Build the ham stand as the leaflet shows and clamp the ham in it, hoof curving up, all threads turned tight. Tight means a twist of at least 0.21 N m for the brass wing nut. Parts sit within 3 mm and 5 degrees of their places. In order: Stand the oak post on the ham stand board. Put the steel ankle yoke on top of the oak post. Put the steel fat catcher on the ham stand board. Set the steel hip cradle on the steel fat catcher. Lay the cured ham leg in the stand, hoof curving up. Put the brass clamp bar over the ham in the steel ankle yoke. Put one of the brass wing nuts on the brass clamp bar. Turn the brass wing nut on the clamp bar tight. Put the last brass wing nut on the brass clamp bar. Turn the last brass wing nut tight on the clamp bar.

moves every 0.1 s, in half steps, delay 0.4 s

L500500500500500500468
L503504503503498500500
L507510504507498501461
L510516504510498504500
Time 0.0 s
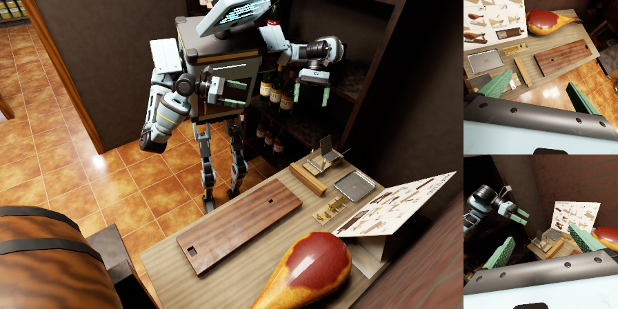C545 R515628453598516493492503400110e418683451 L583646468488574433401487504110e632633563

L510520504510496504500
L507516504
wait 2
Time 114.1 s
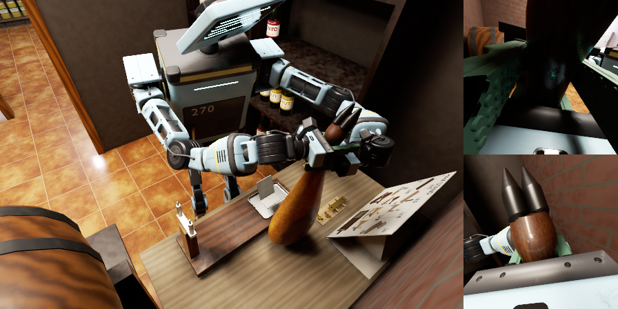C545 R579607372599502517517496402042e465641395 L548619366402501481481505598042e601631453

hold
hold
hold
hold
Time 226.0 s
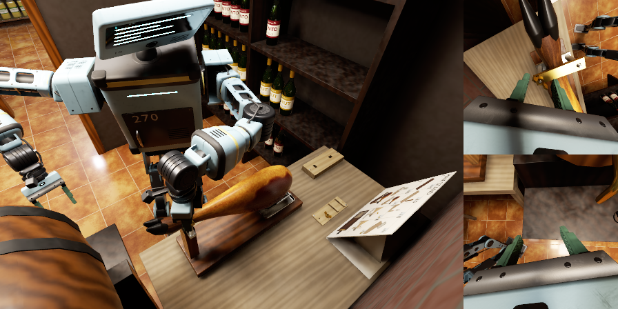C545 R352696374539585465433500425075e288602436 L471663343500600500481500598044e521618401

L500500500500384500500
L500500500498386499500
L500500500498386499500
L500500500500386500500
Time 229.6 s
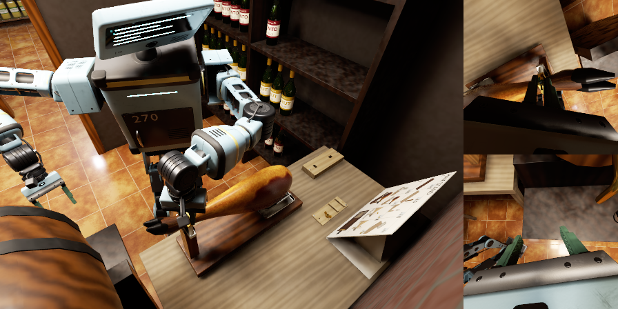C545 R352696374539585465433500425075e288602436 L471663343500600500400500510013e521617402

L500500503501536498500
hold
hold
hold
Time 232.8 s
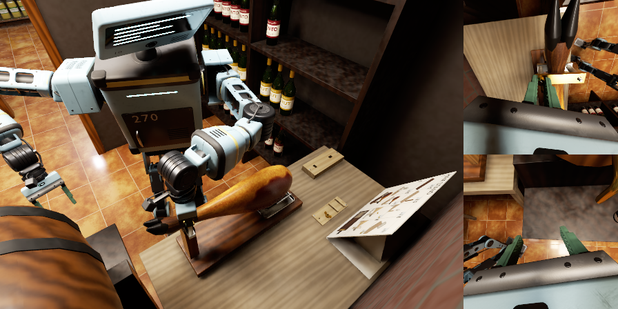C545 R352696374539585465433500425075e288602436 L471663343500600500473500596013e521618401

L503500502501520498500
L503500502501534498500
L503500502501526498500
L503500502500512500500
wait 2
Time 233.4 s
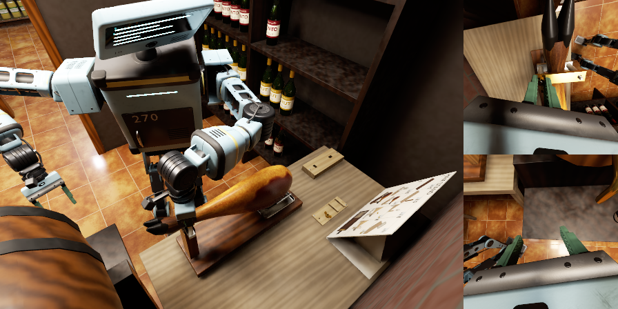C545 R352696374539585465433500425075e288602436 L471663343500600500485500599013e521618401

hold
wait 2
L502500501501502498533
hold
L502500501500502500500
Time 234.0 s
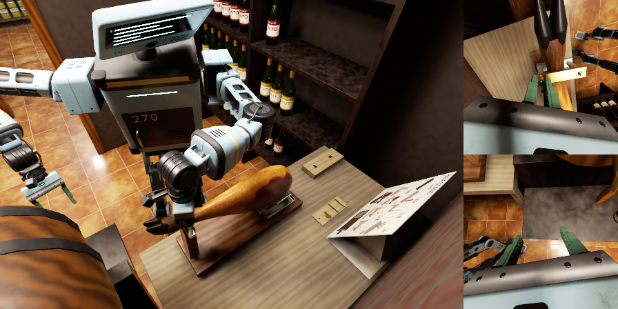C545 R352696374539585465433500425075e288602436 L471663343500600500489500599013e521618402

hold
hold
hold
L500486500
L500464500
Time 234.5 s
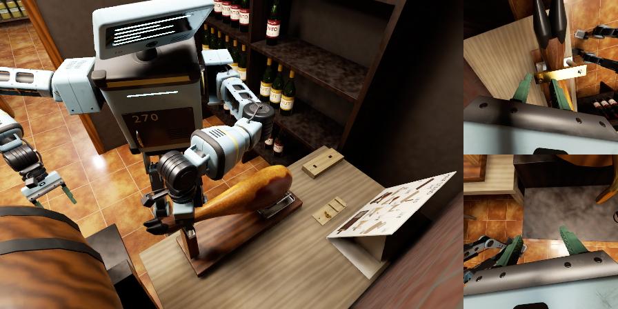C545 R353696374539585465433500425075e288602436 L471663343500600500490500600046e521618402

L500448500
L500450500
L500464500
L500484500
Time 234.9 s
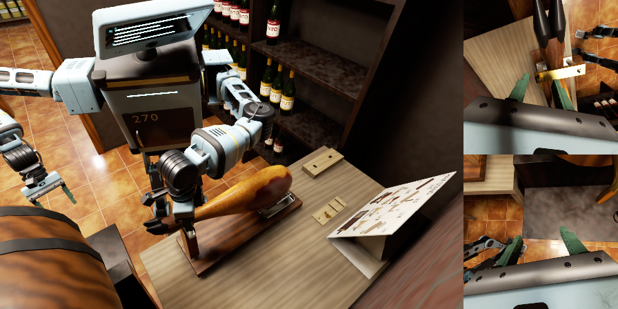C545 R352696374539585465433500425075e288602436 L471659343500600500490500600046e520616402

hold
hold
hold
Le502478504
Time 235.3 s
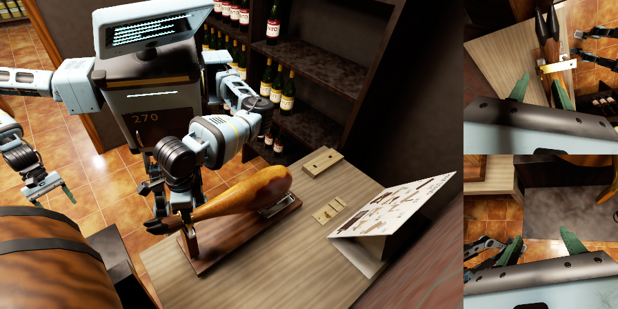C545 R352696374539585465433500425075e288602436 L471651343500600500490500600046e519612402

Le501462508
Le499458509
L500500500e497460508
Le495462507
L499500502502500501500e494464508
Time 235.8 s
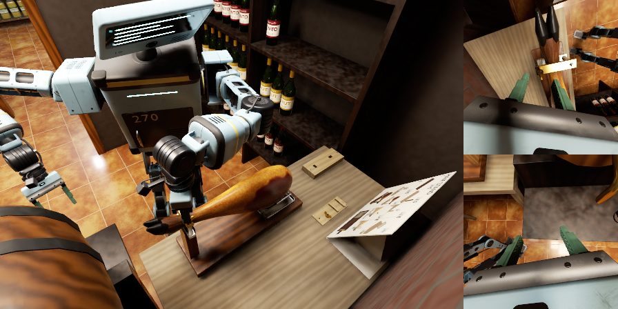C545 R352696374539585465433500425075e288602436 L471652343500600500490500600046e519608402

L500498503e490458510
Le493468510
hold
hold
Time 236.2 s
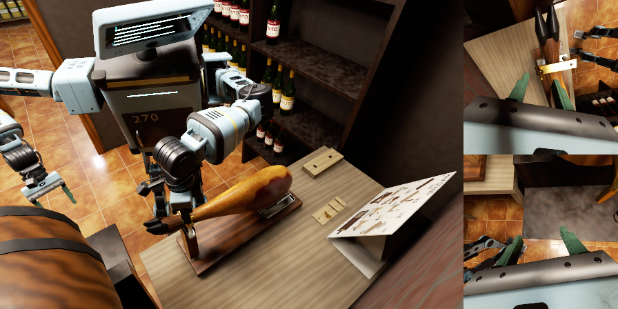C545 R352696374539585465433500425075e288602436 L471652343500600500490500600046e518600404

hold
hold
hold
L526508509500498500500
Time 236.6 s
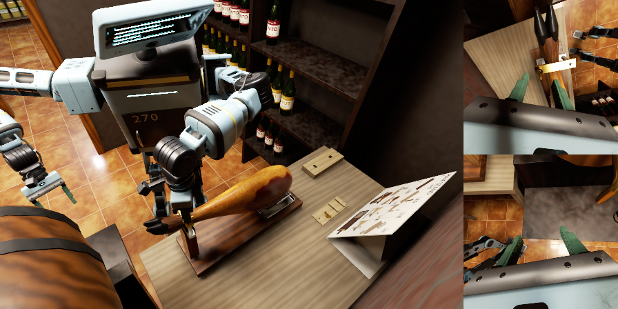C545 R352696374539585465433500425075e288602436 L471651343500600500490500600046e517596405

L552516520500494500500
L578524529500490500500
L592528534500490500503
L596530537500490500500
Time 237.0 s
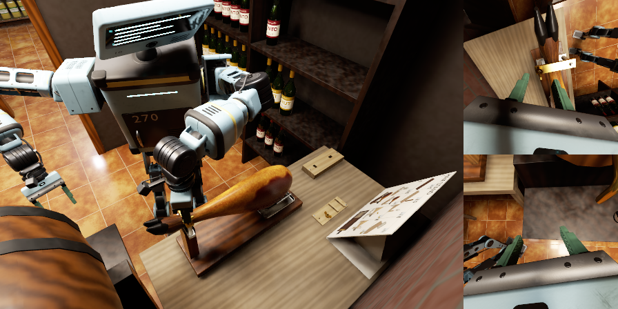C545 R352696374539585465433500425075e288602436 L473652344500600500490500599046e519596406

L595530539500490500500e574506551
L595528539500490500500
L596528537500490500500
L596530537501490498500
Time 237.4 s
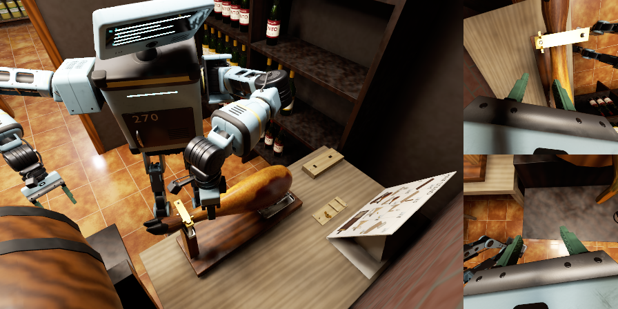C545 R353696374539585465433500425075e288602436 L494659352500600500481500598049e536598414

L596532537501490498503
L595532536500488500500
L595532536500488500500e545520557
L595534536502490501500e539518555
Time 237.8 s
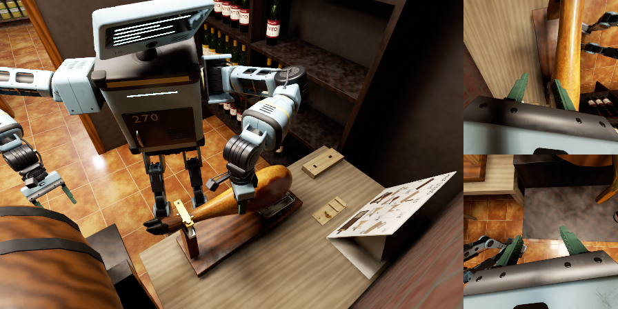C545 R352696374539585465433500425075e288602436 L513664359500600500475500597049e551601426

L595536536500490500500
L592540536500490500500
L590542535500490500500
L590546532501490498500
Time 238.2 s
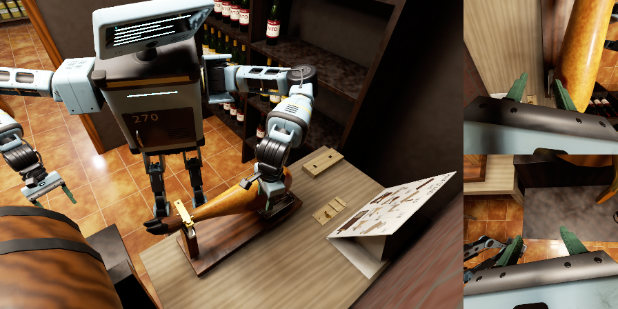C545 R352696374539585465433500425075e288602436 L534671367500600500467500594052e561606439

L590548532501490498503
L587550533500490500500
L587554533500490500500e512520531
L586556532500490500500e509518526
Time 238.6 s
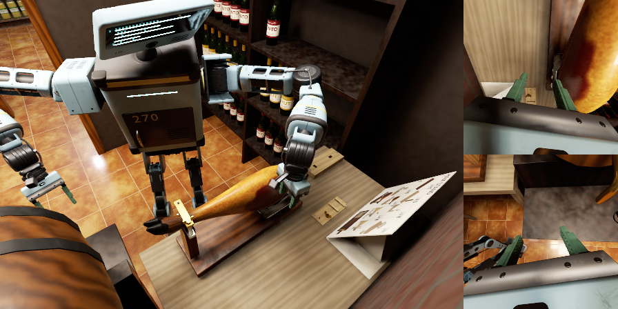C545 R352696374539585465433500425075e288602436 L554681375500600500460500592052e567612450

L584556531500492500500e506518519
L584556533500492500500
L584560533500490500500
L584558531498490499500
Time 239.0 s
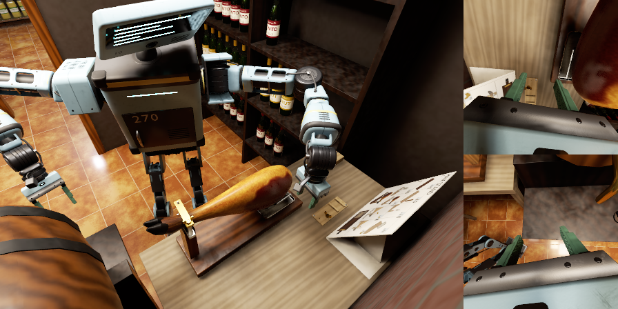C545 R353696374539585465433500425075e288602436 L573692382500600500453499588055e570617456

L584558531498490499500
L583556532500490500500
L579554530500492500500
L564544524500494500500
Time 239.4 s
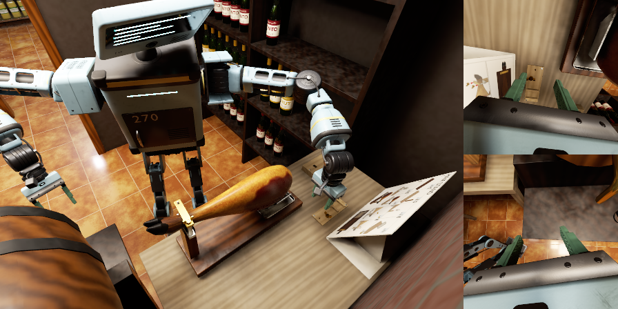C545 R352696374539585465433500425075e288602436 L594707390500600500446500584055e571622458

L546532518500494500500
L524516507
hold
hold
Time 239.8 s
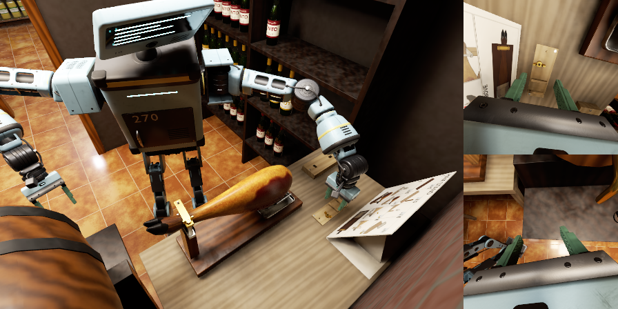C545 R353696374539585465433500425075e288602436 L609716396499600500442499581055e569629454

L500500500
hold
hold
hold
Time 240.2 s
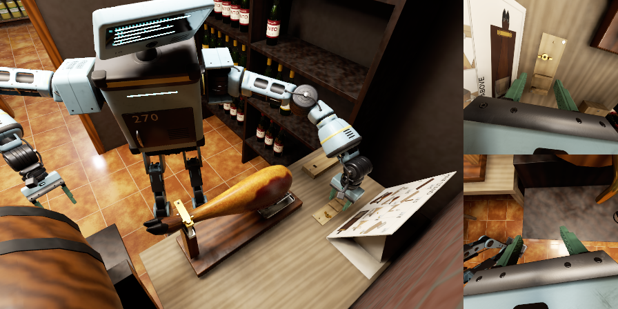C545 R352696374539585465433500425075e288602436 L612719397500600500441500581055e569632452

L483512490501496498500
L467526481501494498500
L465536480500494500500
L475540487
L486540492500496500500
L495536497
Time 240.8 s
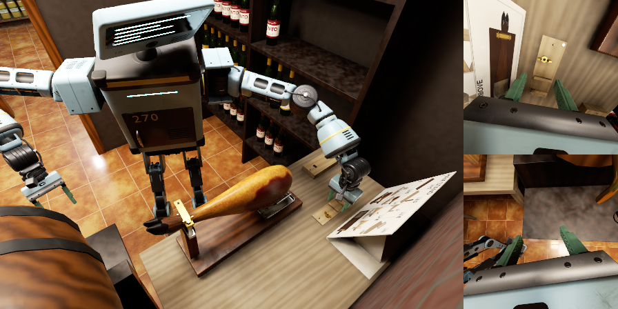C545 R352696374539585465433500425075e288602436 L607722394500600500438500579055e568632451

L498534499
L498532499
L502520501
hold
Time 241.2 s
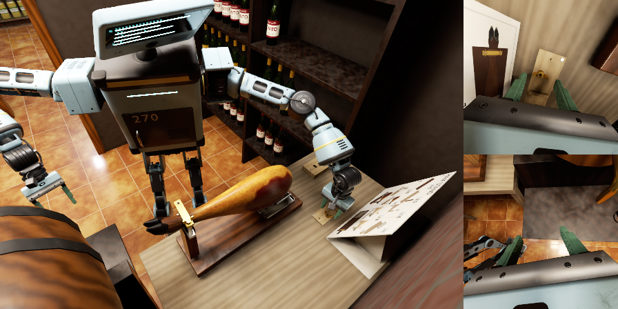C545 R352696374539585465433500425075e288602436 L605730393500600500437500577055e566636448

L500500500
L500500500500500500460
L500500500500500500460
L500500500500500500460
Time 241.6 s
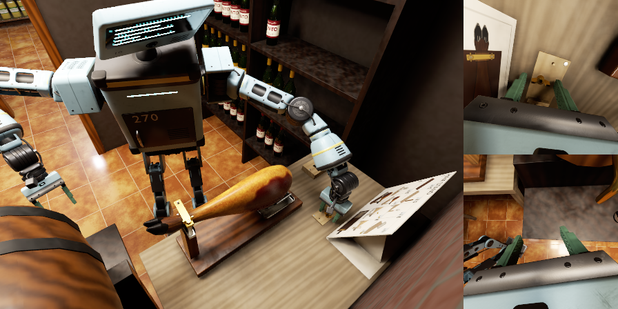C545 R352696374539585465433500425075e288602436 L605734393500600500437500577055e565640446

L500500500500500500463
hold
hold
hold
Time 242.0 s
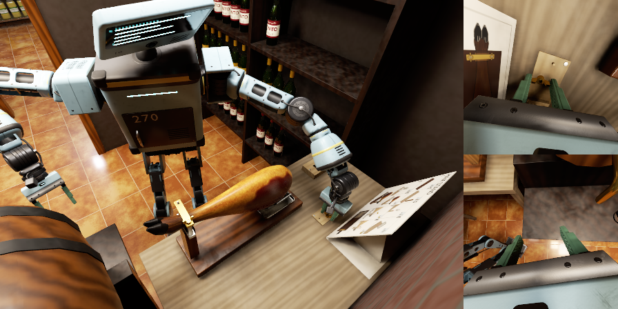C545 R352696374539585465433500425075e288602436 L605734392500600500437500577032e565640446

hold
L496472499
L490444497500496500500e518452523
L473424493500484500500
L452418488500476500500
L440414484500470500500e516456543
L436414483500466500500
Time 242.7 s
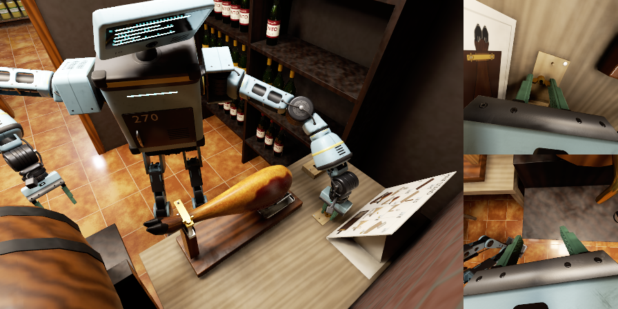C545 R353696374539585465433500425075e288602436 L604730392500600500436500577032e567635449

L434414482500464500500
L434416482503464500500
L433418484502462501500
L431422483500462500500
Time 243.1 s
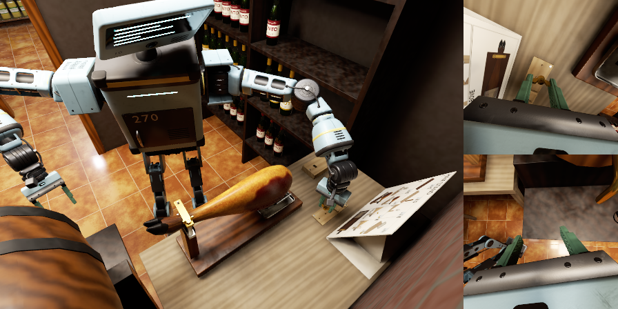C545 R352696374539585465433500425075e288602436 L593712390500600500423500564032e571624457

L431430483500462500500
L431436483500462500500
L431444483500462500500e495476487
L433450484500462500500e492472480
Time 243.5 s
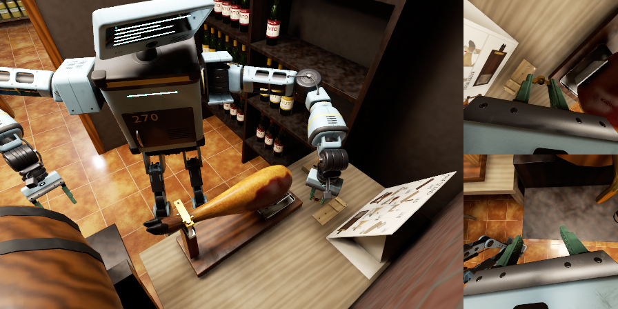C545 R352696374539585465433500425075e288602436 L579694386500600500408500540032e571619461

L434456485502462501500
L434460485502462501500
L434462485500462500500
L434460485500462500500
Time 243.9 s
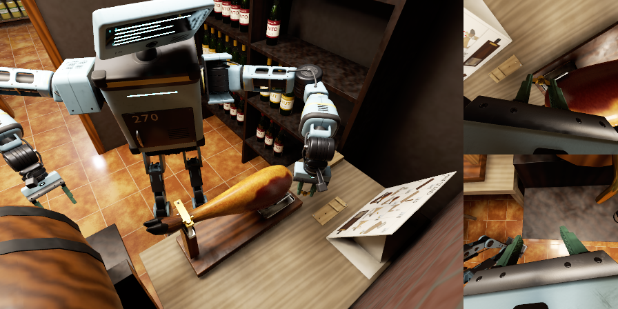C545 R352696374539585465433500425075e288602436 L563681382500600500401500513032e570614458

L433460487500462500500
L432460485500462500500
L433460484500462500500e481468469
L434460485500462500500
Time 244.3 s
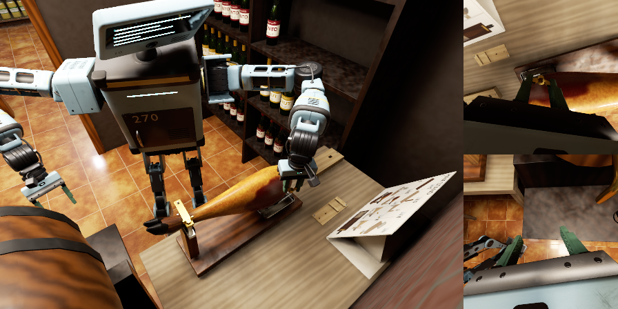C545 R352696374539585465433500425075e288602436 L547671378500600500402500481032e568609453

L434460485500462500500
L434460485500460500500
L436460483500460500500
L439462486500464500500
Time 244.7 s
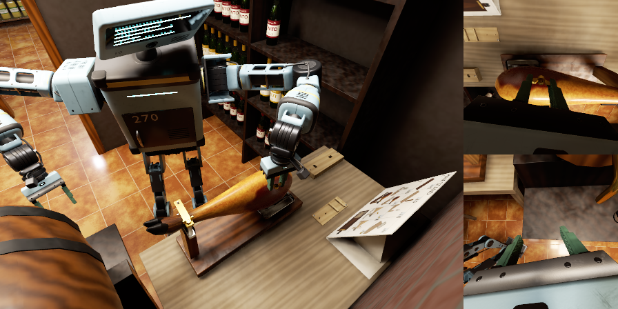C545 R352696374539585465433500425075e288602436 L532662375500600500411500454032e564603446

L461478492500478500500
hold
hold
L503500500
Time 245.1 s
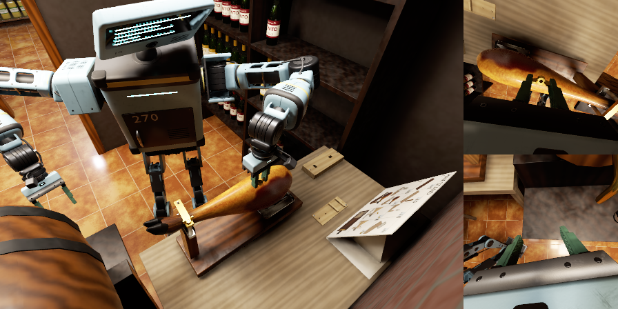C545 R352696374539585465433500425075e288602436 L520654372500600500426500433032e558597438

L497496498500498500500
L473482493500484500500
L447466489500470500500e469466475
L433460487501464498500
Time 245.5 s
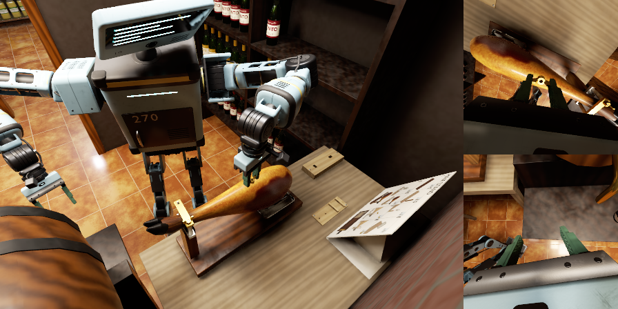C545 R353696374539585465433500425075e288602436 L517652372500600500430500428032e557596438

L433460484501462498500
L433460484498462499500
L434460485498462499500
L434460485500462500500
